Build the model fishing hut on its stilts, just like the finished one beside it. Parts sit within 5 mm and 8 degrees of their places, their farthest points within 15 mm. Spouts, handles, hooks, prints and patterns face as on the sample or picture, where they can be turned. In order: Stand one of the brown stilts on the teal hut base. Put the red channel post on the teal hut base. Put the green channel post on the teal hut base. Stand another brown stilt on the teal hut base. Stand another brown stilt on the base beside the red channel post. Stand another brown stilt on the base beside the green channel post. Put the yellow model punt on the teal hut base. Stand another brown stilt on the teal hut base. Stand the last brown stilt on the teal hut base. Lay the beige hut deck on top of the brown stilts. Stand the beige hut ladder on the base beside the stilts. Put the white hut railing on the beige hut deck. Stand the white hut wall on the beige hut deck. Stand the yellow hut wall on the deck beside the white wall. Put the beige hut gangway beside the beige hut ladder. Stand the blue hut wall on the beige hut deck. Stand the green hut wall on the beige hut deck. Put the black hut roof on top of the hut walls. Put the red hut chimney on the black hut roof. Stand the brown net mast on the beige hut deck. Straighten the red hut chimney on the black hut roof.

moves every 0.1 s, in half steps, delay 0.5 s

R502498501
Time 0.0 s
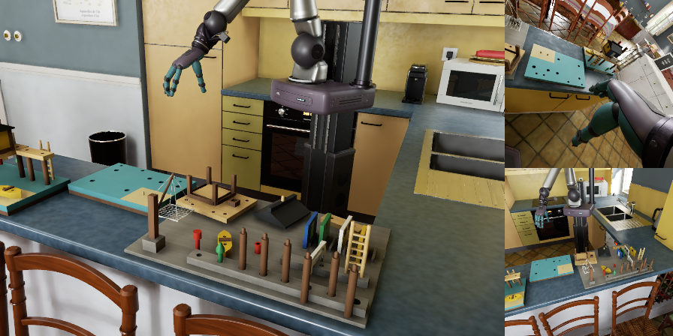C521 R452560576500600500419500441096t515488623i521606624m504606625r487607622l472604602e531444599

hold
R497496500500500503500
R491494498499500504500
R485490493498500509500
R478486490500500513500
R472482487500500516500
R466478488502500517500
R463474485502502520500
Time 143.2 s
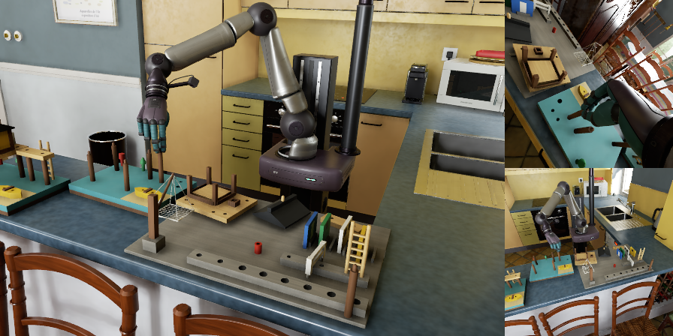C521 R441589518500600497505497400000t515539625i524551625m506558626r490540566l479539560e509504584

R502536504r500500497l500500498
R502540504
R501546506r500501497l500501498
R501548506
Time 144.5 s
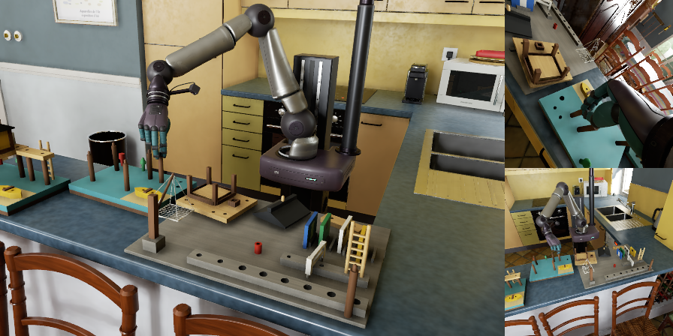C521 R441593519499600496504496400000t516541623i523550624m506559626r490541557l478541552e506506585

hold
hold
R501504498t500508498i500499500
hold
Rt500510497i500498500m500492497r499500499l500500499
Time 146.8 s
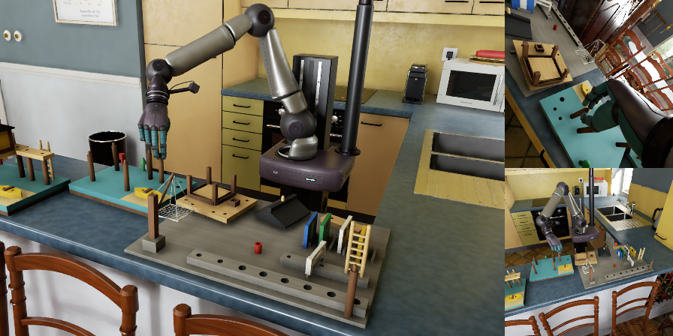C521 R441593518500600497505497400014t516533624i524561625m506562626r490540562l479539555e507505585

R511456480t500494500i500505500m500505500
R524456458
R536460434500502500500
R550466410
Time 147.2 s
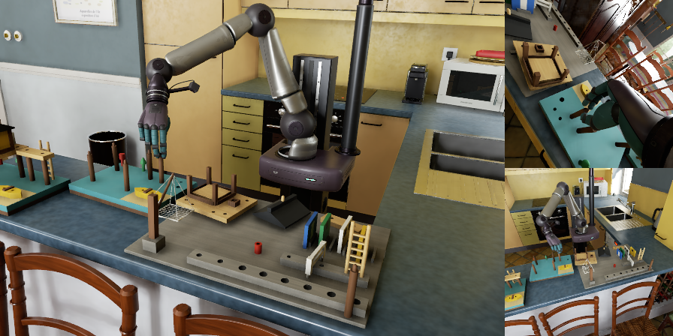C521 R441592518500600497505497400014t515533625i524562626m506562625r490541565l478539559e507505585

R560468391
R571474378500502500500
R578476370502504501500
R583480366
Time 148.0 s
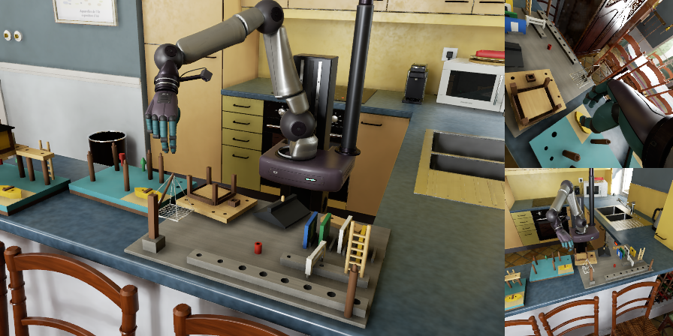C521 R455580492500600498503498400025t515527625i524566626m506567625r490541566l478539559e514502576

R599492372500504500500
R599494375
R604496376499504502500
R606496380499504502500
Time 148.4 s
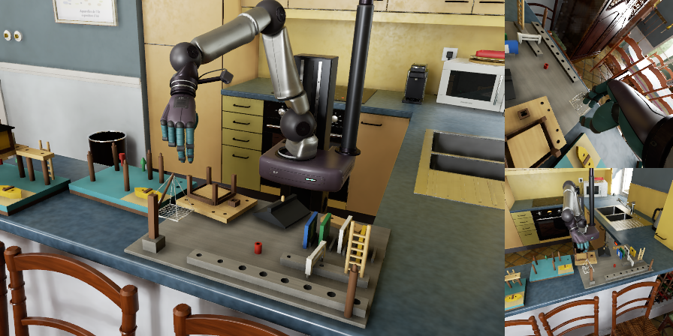C521 R470578469500600499501499400025t515527625i524566626m506567625r490541566l478539559e514503568

R610498381
R610500383500504500500
R612504385
R615506387500504500500
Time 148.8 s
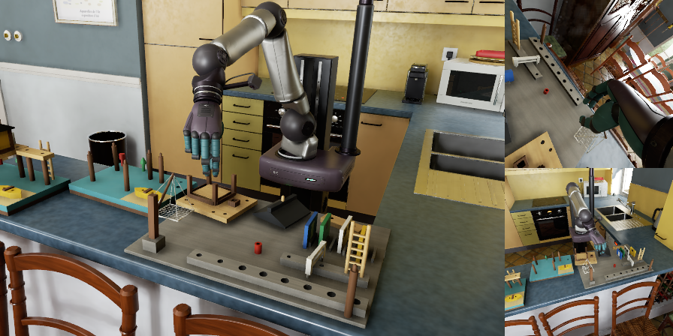C521 R487577447500600499499499400025t515527625i524566626m506567625r490541566l478539559e514505556

R617508391
R618510393500504500500
R617512397
R614516404
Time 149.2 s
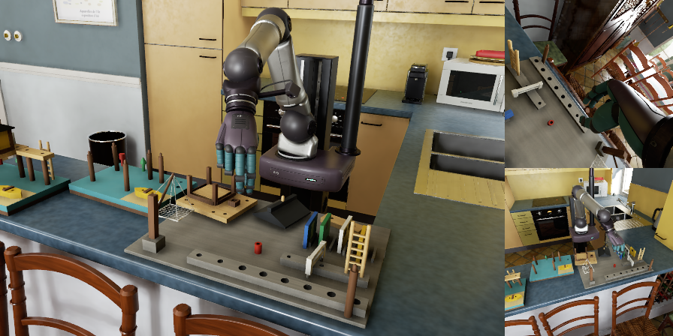C521 R503577429500600500497500400025t515527625i524566626m506567625r490541566l478539559e516508545

R605520415498502499500
R594522429
R577524444499502502500
R557526459499502502500
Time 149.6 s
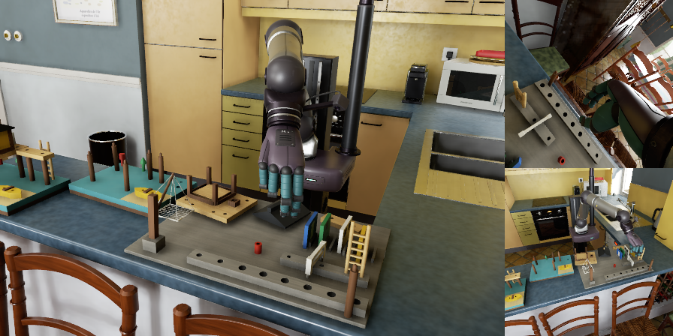C521 R522578410500600500495500400025t515527625i524566626m506567625r490541566l478539559e523515528

R538526472
R520520485
R509512495
hold
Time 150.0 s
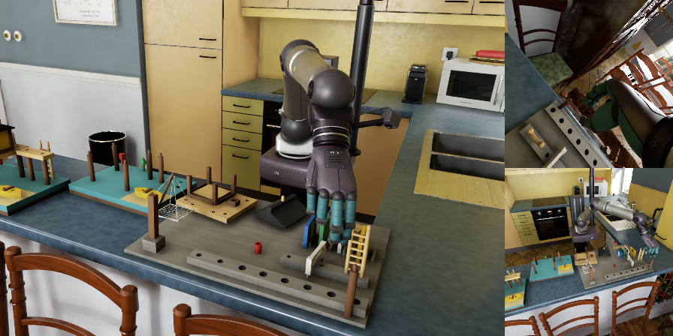C521 R542582394500600500494500400025t515527625i524566626m506567625r490541566l478539559e534528511

R500502503
hold
hold
hold
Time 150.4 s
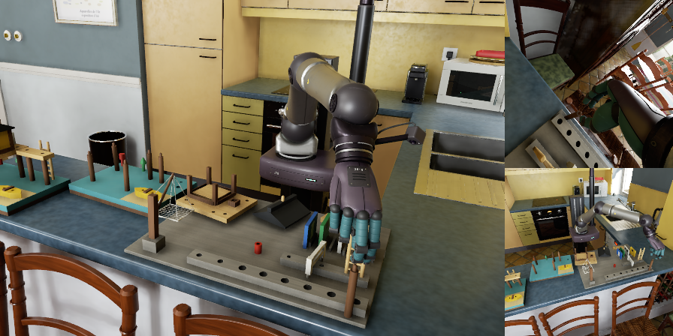C521 R547586390500600500493500400025t515527625i524566626m506567625r490541566l478539559e537533507

hold
hold
hold
R496496505
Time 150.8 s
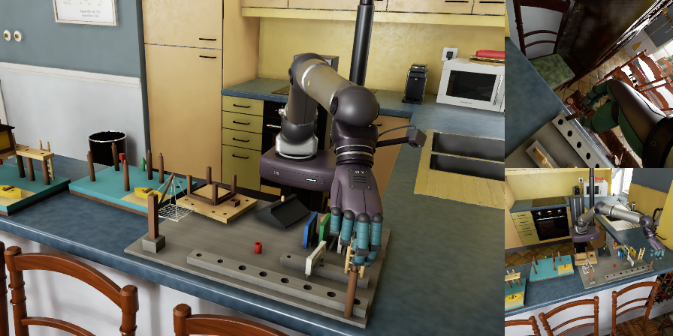C521 R547587390500600500493500400025t515527625i524566626m506567625r490541566l478539559e537533507

hold
hold
hold
R499498504
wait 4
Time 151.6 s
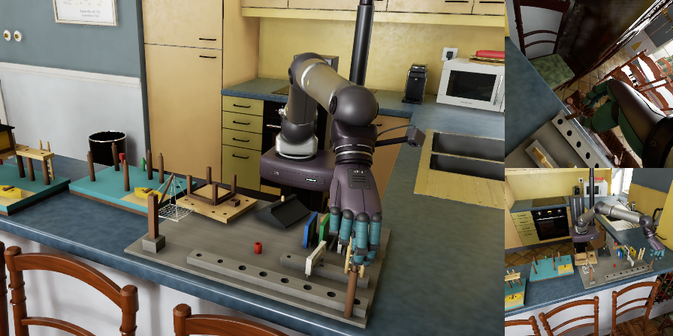C521 R547587391500600500493500400025t515527625i524566626m506567625r490541566l478539559e537533507

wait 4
R499506504
R499516504
R499534504
R499552504
R499568504
R500574503
R500564503
R500550503t500508500i500494500m500495500
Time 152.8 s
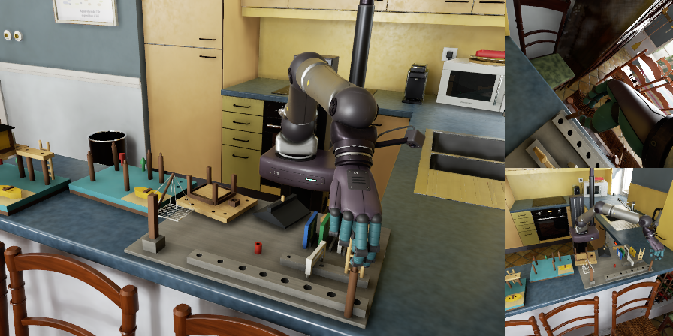C521 R547588391500600500493500400025t515527625i524566626m506567625r490541566l478539559e537533507

R499532504
R497518503i500494500m500495500
Rt500506500i500494500m500494500
Rt500506500i500494500m500495500
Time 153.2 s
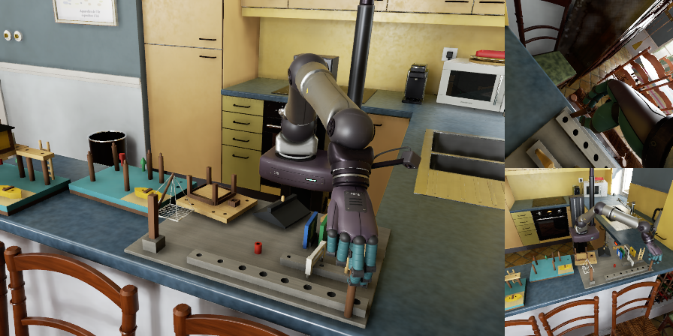C521 R547600391500600500493500400025t515527625i524566626m506567625r490541566l478539559e537534506

Rt500506500i500493500m500494500
Rt500501499i500493499m500500499
Rt500508498i499497499m500496498
Rt501515495i498496498m500493497r500500498l501501498
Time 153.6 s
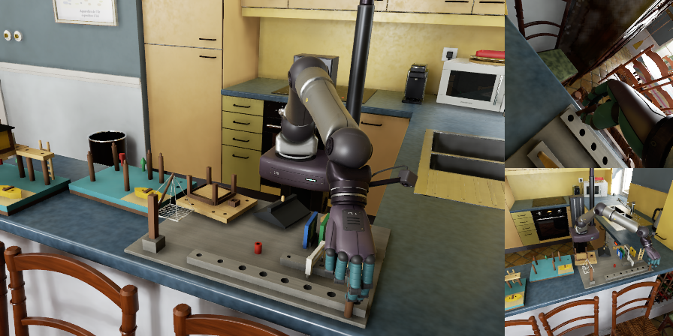C521 R547606391500600500493500400011t515534625i524560626m506562626r490541566l478539559e537535505

Rt501517494m500492497r500500497
Rt501515495i499495498l501501497
Rt501513495m499491496r500500497
Rr500500497l500500498
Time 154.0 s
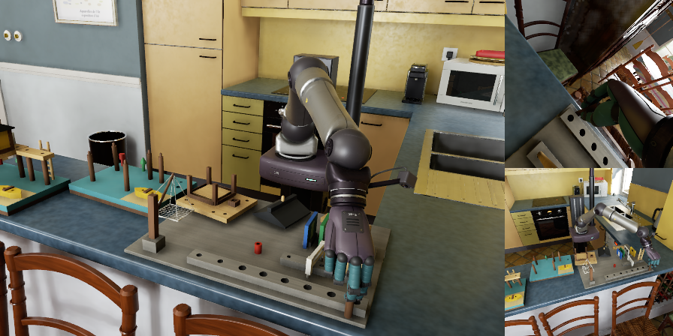C521 R547606391500600500493500400006t515536626i524554626m506559626r490541566l478539559e537535505

Rl500500498
Rr500500497l500500498
R500494503
R500486503t500512496r500501497l500501498
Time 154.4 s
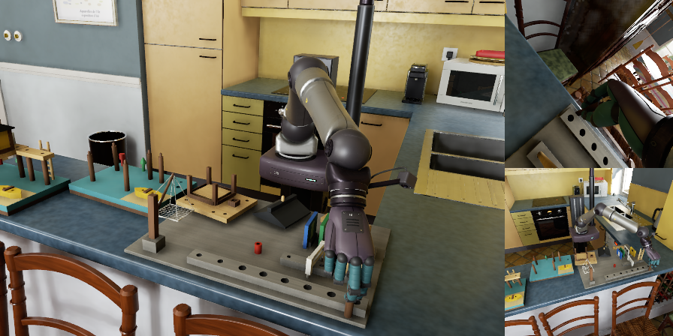C521 R547606391500600500493500400004t516539625i524555626m507560626r490541563l479540557e537535505

R498472506
R495458509e489490507
R484448523r499501498l500501498
R467444543500502500500
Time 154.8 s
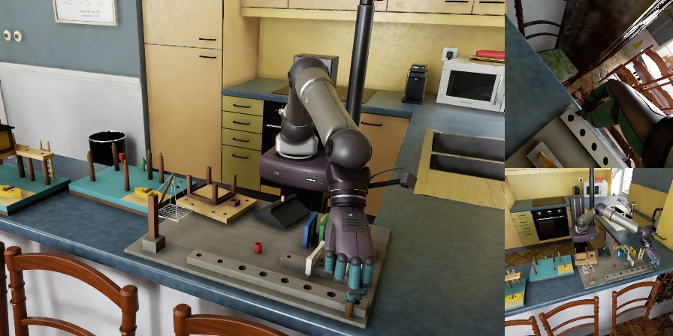C521 R547606391500600500493500400003t516539624i524554625m506559626r490541560l479540554e537535505

R449444566
R434446588
R421450606501502498500
R411454619
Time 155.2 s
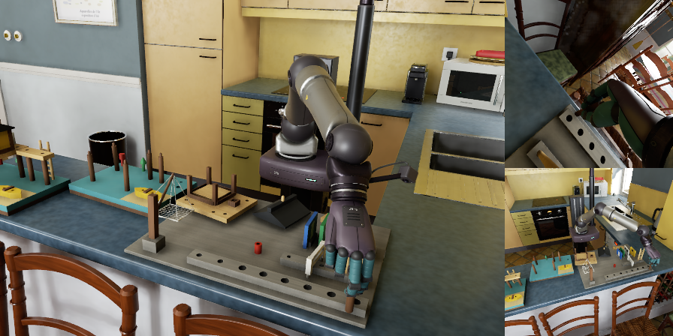C521 R546601391500600500493500400003t516539624i524554625m506559626r490541558l478541552e536533507

R405458626t500514495i498495498m500490495r500501500
R401462631t500516495i498494498m500489495
R400466633500502500500t500517493i498493497m500488494
R399468634
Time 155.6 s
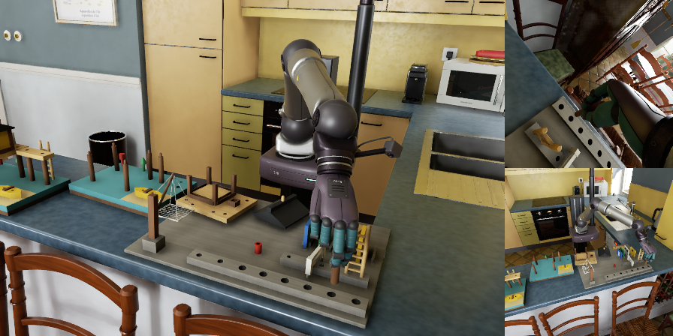C521 R539593400499600500493500400003t516539624i524554625m506559626r490542556l478542551e532524515

R399472634
R399476634
R399480634501502498500
R399482634
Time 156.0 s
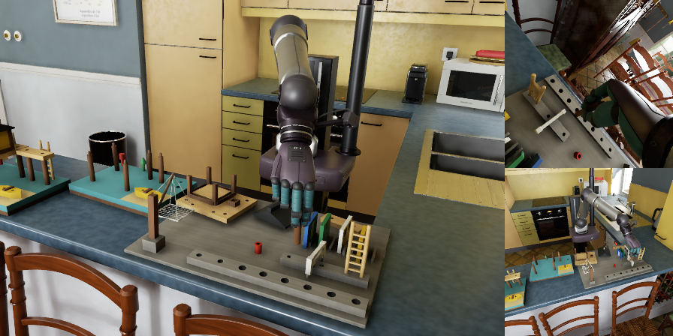C521 R522585423500600500492500400002t516539625i524554625m506559626r490543556l478542551e524508539

R397486636
R397488636502502501500t500516494i498495498m499489495
R397492636t499514496i499496499m499490496
R399498634t499512496i499497499
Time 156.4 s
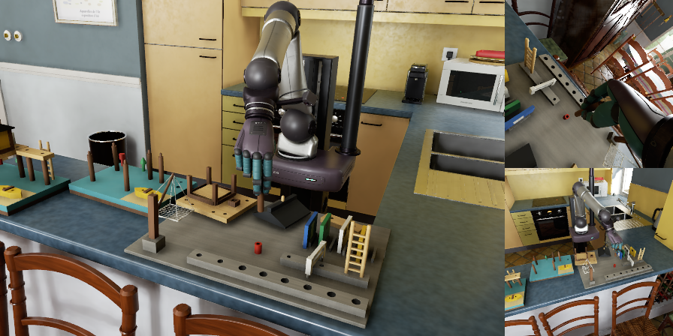C521 R504581446500600499491499400002t516539624i524553625m507559626r490543556l478542551e523502558

R399504634
R399510634500502500500
R402518629
R409530622
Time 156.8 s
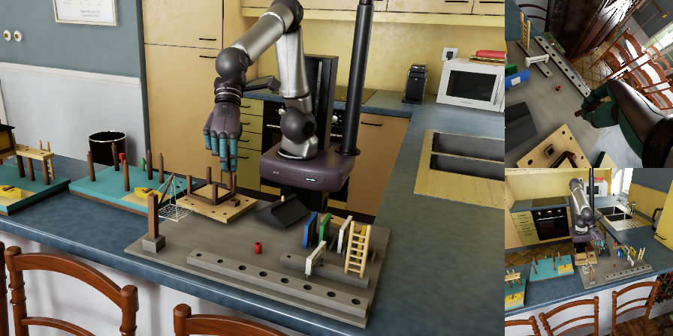C521 R489579465500600500490500401002t516539624i524553625m506559626r490543556l478542551e527499568

R421540606
R435550586
R455552561
R473552540
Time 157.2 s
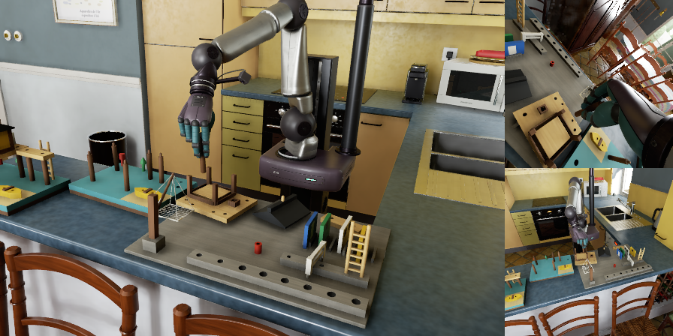C521 R472579488500600500489500401003t516539625i524554625m506559626r490543556l478542551e531498574

R486542520
R494528511502502501500
R499514504
hold
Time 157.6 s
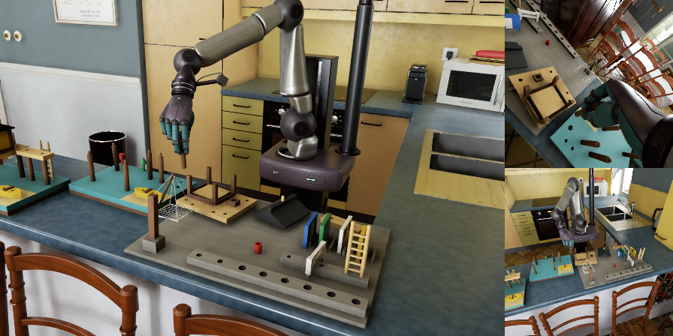C521 R457587508500600499488500401003t516539625i524554625m506559626r490543556l478542551e525499576

R502502501
hold
hold
hold
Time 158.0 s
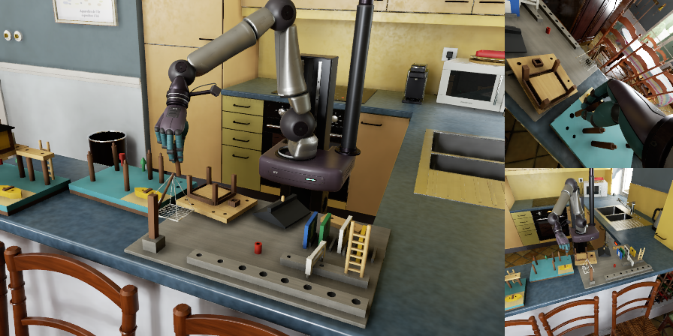C521 R454593511500600500488500401003t516539625i524554625m506559626r490543556l478542551e522500576

hold
hold
R503500500
hold
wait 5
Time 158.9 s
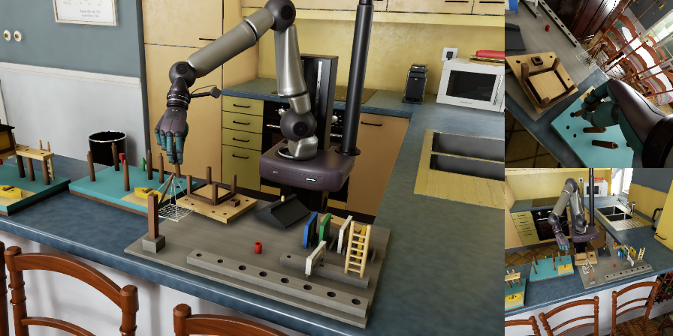C521 R454594511500600500487500401003t516539625i524554625m506559626r490543556l478542551e522500576

hold
R503510503493500502500
R503522503491500505500
R502528504491500505500
R502526504
R500522503
R502518501t498512496m500489495
R502516501
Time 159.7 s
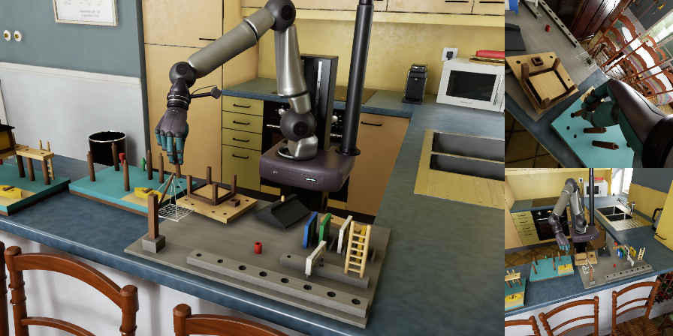C521 R454594511499600499487499401003t516539625i524554625m506559626r490543556l478542551e522500576

R502514501
R502512501
R502510501
hold
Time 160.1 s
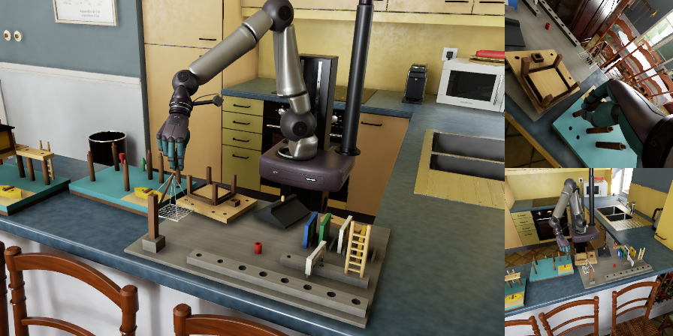C521 R454599511497600495487495401003t516539625i524554625m506559626r490543556l478542551e520500576

Rt499514495m499488494
Rt500516494i499496498
Rt500517494i499495498m499487494
hold
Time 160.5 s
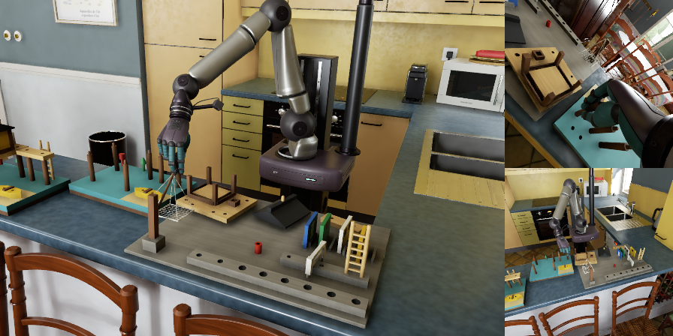C521 R454602511497600495487495401003t515538625i524553625m506559626r490543556l478542551e519501576

hold
R500502500t500508497i499498499m500493497
R500498500t500499500i500501500m501500500
Rt500498500i500503500m500502500
R500494503t500496500i500505500m500504500
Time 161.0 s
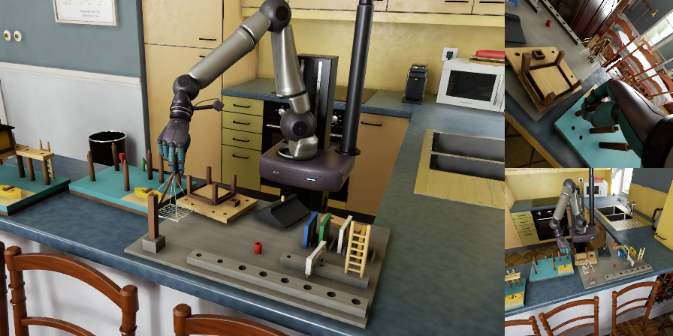C521 R455602511497600495487495401002t515539625i524552625m505559626r490543556l478542551e519501576

R500482503t500493500i501509501m500506500r500499502l500499501
R499468502i500509501m501506500r500498504l501497503
R500452500t500496500i500506501m501501500r500499503l501498505
R501442498t500499500i499502500m501497500r500499506
R503444500l500500502
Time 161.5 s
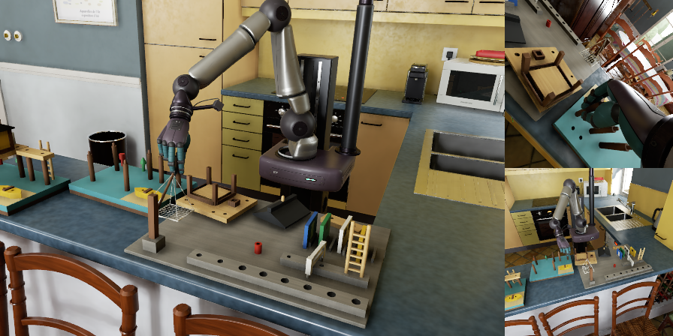C521 R455602511497600495487495401007t515536625i524555624m505562626r490543556l478542551e519501576

R502454501t500507500i500495500m500494500r500499506l500500505
R502470501t500506500m500494500
Rt500506500i500495500m500494500r500500502
R499492502t500506500i500494500m500493500
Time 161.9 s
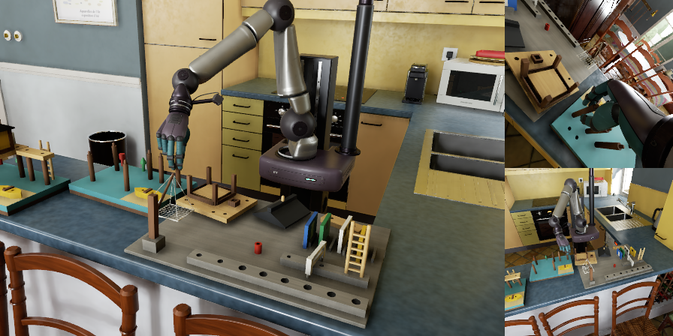C521 R454596511497600495487495401019t515530625i524563626m506566626r490541560l479539555e521500576

R499498502t500505500i500494500m500494500
Ri500494500m500498499
R500504503t500505498i499499499m500496498
R500510503t500510496i499498498m499494496r500500498l501500498
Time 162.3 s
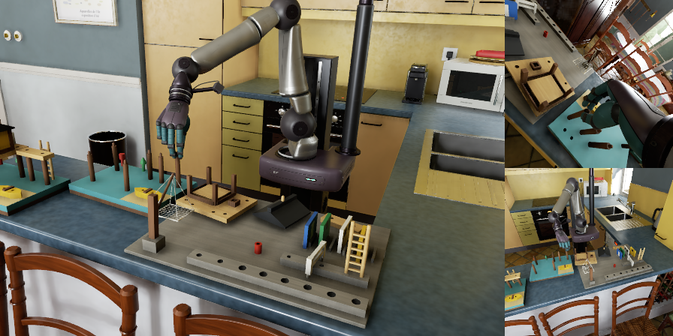C521 R455589511497600495487495401008t515536625i524559626m506559626r490540566l478539560e526499576

R502516504t501514495i499497498m499491496r500500497
R502522504l501500497
R502526504r500500497l501500497
R503530503r500500497
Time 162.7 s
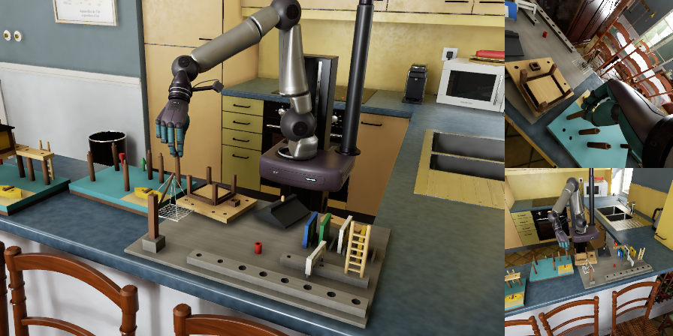C521 R454589511497600495487495401001t515538625i524553626m507556627r490540566l478539560e526499576

R505534504r500500497l501500498
R505538504t500513495r500500497l500500498
R503544505
R502546504t500508497i500501500m500494498r500501498l500501498
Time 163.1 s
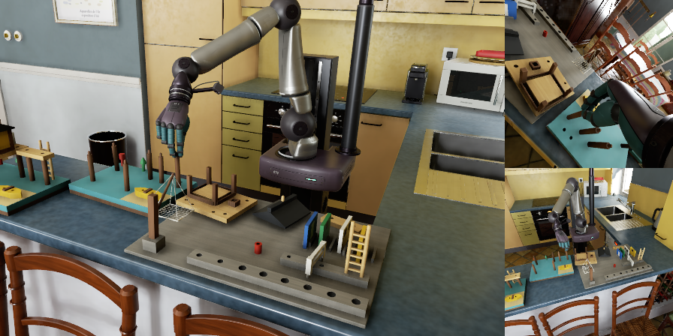C521 R454590511496600495487494401000t516540625i523551624m506556625r490540563l479539557e525499576

R503544503
R504538501
hold
hold
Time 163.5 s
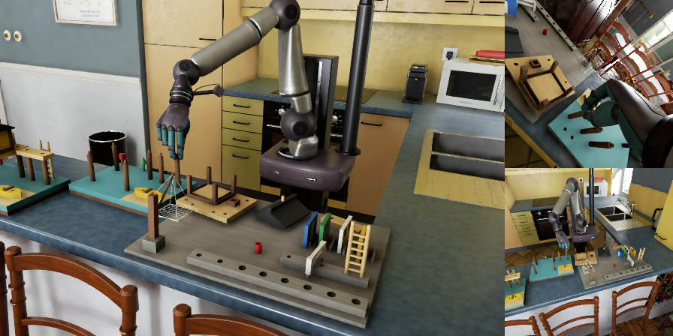C521 R454592512496600495487494401000t516540624i523551624m506556625r490540560l479539554e525499576

Rt499506499r500501501l500500501
hold
hold
R501518498
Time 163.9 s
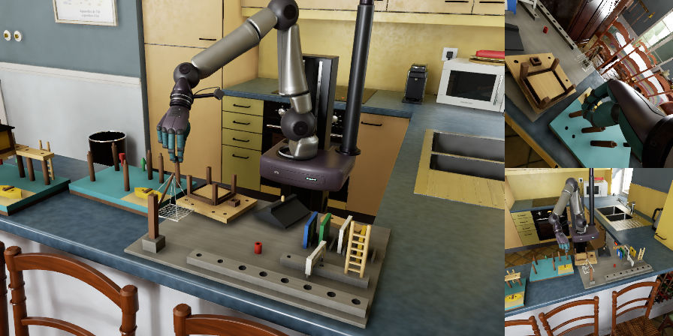C521 R454593512495600494487494401000t517541623i523552624m507558625r490541559l479540553e524499576

R494480495t498507498i500498500m499493498
R496470499t498507497i499497499r499500499
Rt499508497i499496498m499496498r499501498l500501499
Rt499509497i499495498m500496498l500501498
Rt499505498i499496499m500497499r500501498
Rt499502500i499498500m500499500
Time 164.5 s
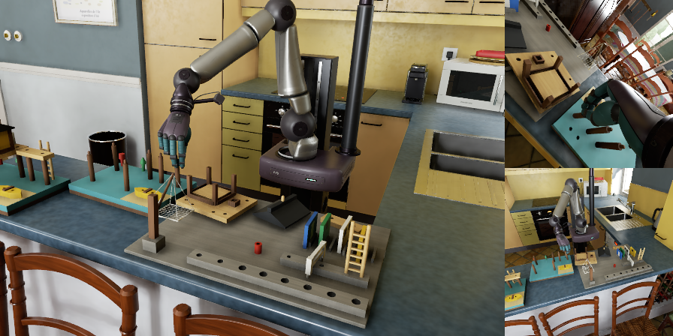C521 R455597511497600495488495401000t518543624i523553625m507554625r490542560l479540554e522500576

Rt499502499l501500500
Rr500500501l501499501
Ri500497499r500499501
R498500509r500499501
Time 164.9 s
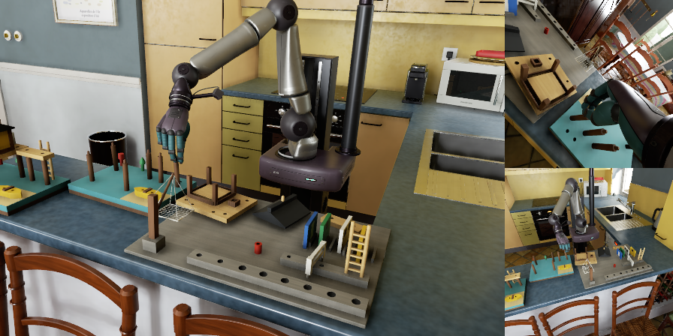C521 R454593511497600495487495401000t517545623i524554625m506551624r490542558l478541552e524500576

R497500516
R497498516
Rt499503499m500498499
Rt499500500i499500500m500500499r500500502l500500502
Rt498493501i500504500m500505500r500499504l500499504
Rt498489501i500507500m500509500l500499503
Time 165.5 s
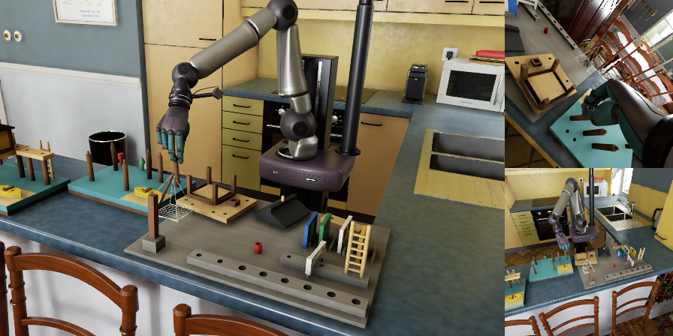C521 R454593512497600495488495401000t517544623i524554625m506552625r490542558l479540553e524500576

Rt498488501l501498503
Rt497488501r500500502l501499503
R500500503t498492500r500500502l500500502
Rt498495500i500501500r500500502
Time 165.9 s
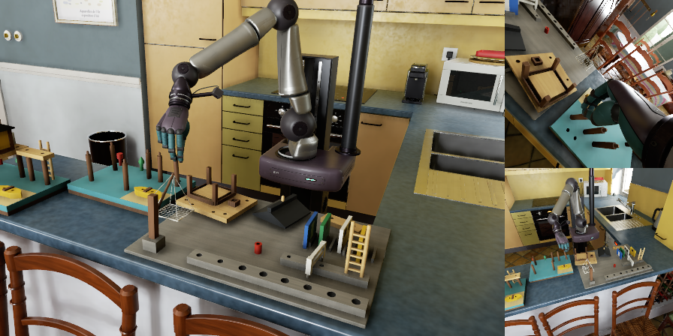C521 R454593513497600495487495401000t517543623i523555626m506553624r490541560l478540555e524499576

Rt500501500r500500502l500501501
R502498501
R502494501t501503500
R502486501
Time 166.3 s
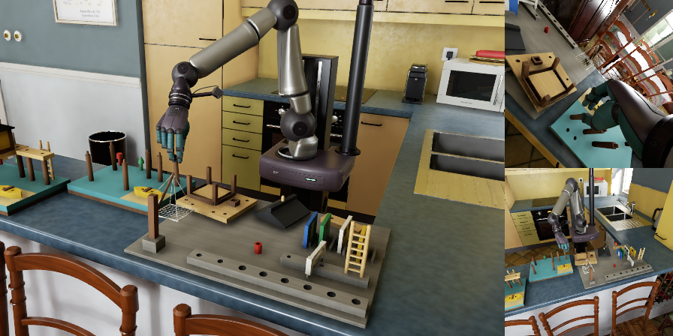C521 R454593513497600495487495401015t515530624i524561625m506561625r490541564l479538559e524499576

R499476502t500501500
R492462501500504500500
R479454501500510500500t500498500i500502500m500503500
R456452503501522498500
R431458506501534498500i500502500
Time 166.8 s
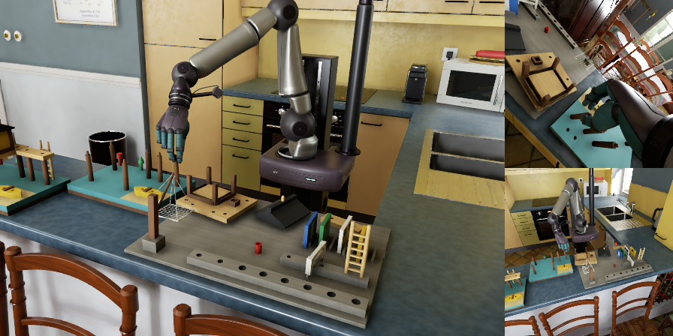C521 R454593513497600495487495401015t515531624i524561625m506561625r490541566l479539559e525499576

R407466507501546498500e469506500
R393474508501552498500
R382480509501558498500
R374486509501562498500
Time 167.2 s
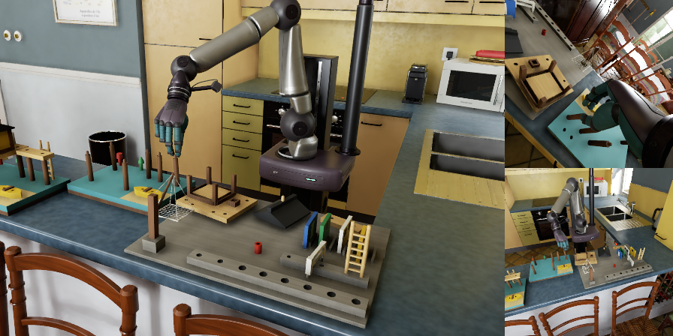C521 R452587513497600496484495401016t515531624i524562625m506562625r490541566l479539559e526499576

R372490509501564498500
R372496509501562498500
R374502509501560498500
R383508508501558498500
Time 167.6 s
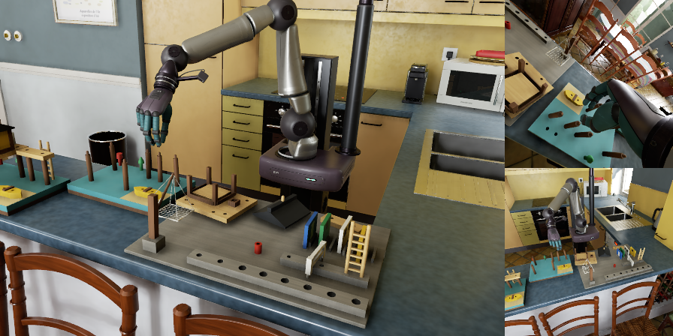C521 R439582514498600497463497407019t515530624i524564625m506564625r490541566l479539559e522500576

R397512506503552500500
R412516506502544501500
R434522505502534501500
R452524505500524500500
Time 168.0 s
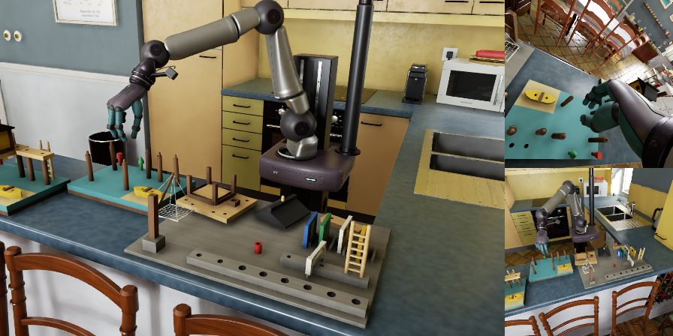C521 R414580516499600499429499429019t515530624i524564625m506564625r490541566l479539559e509504569

R473520504500514500500
R487514503
R499508502
hold
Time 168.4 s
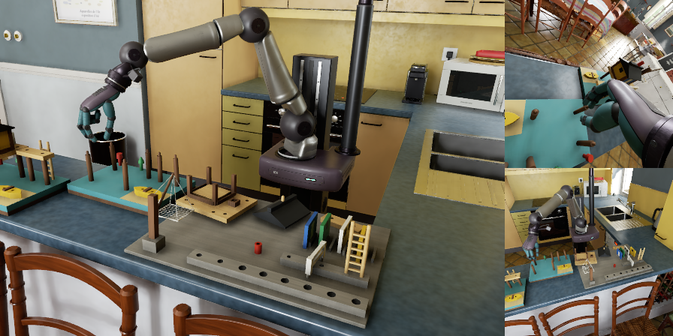C521 R398582517500600500413500451019t515530624i524564625m506564625r490541566l479539559e501509563

hold
hold
hold
hold
